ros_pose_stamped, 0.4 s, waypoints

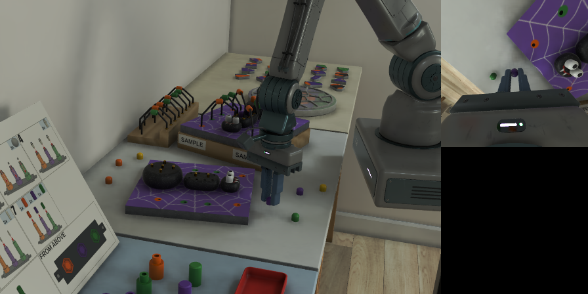R 392 232 837, 0 0 -100, 75 -66 0, 15. Base. Camera 466 1450 1419, 3 -93 -36, -100 -5 5
pose: {position: {x: 0.3920, y: 0.2325, z: 0.8372}, orientation: {x: 0.912, y: 0.409, z: 0.002, w: 0.000}}
gripper: {position: 0.0150}
base: {forward: 0.0000, left: 0.0000, turn_left: 0.000}

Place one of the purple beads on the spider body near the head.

pose: {position: {x: 0.4742, y: 0.1910, z: 0.8875}, orientation: {x: 0.910, y: 0.414, z: 0.002, w: 0.000}}
gripper: {position: 0.0000}
